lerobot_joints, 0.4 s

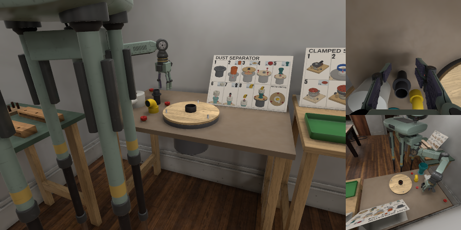R joints -19 97 85 100 82 94 -44, 661 -266 95, -1 0 -100, -60 -80 1, 58. Torso joints 609. Base. Camera -599 -297 437, 92 -1 -40, -3 -100 -5
{"j1.pos": -19.3, "j2.pos": 96.7, "j3.pos": 85.0, "j4.pos": 100.1, "j5.pos": 81.8, "j6.pos": 93.6, "j7.pos": -44.2, "grip.pos": 49, "t1.pos": 609.2, "forward.pos": 0.0, "left.pos": 0.0, "turn_left.pos": 0.0}

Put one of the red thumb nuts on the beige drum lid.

{"j1.pos": -20.4, "j2.pos": 96.0, "j3.pos": 86.0, "j4.pos": 86.1, "j5.pos": 84.2, "j6.pos": 94.4, "j7.pos": -39.7, "grip.pos": 44, "t1.pos": 608.7, "forward.pos": 0.0, "left.pos": 0.0, "turn_left.pos": 0.0}
